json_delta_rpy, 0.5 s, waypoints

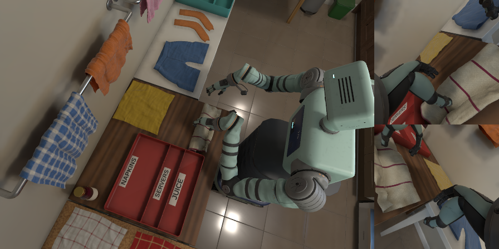R 465 -177 73, 13 3 -99, 90 41 13, 43, tips 13 11 104, 18 67 105, 4 68 105. L 468 21 65, 6 0 -100, -100 0 -6, 64, tips 13 -1 104, 18 -77 105, 3 -77 105. Base. Camera 501 429 1024, 4 -38 -92, -95 -31 8

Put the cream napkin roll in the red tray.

{"right": {"position": {"x": 3.7, "y": -56.5, "z": 14.5}, "rotation": {"roll": -1.7, "pitch": 7.2, "yaw": 29.8}, "thumb": {"thumb_x": 0.1, "thumb_y": 0.2, "thumb_z": 0.0}, "index": {"index_x": 0.0, "index_y": -0.3, "index_z": 0.0}, "middle": {"middle_x": 0.0, "middle_y": 0.1, "middle_z": 0.0}}, "left": {"position": {"x": 10.5, "y": -16.0, "z": -22.0}, "rotation": {"roll": 0.1, "pitch": 3.4, "yaw": 0.1}, "thumb": {"thumb_x": 0.1, "thumb_y": -0.6, "thumb_z": 0.0}, "index": {"index_x": 0.0, "index_y": -0.2, "index_z": 0.0}, "middle": {"middle_x": 0.0, "middle_y": -0.2, "middle_z": 0.0}}, "base": {"forward": 0.1, "left": 0.1, "turn_left": 0.0}}
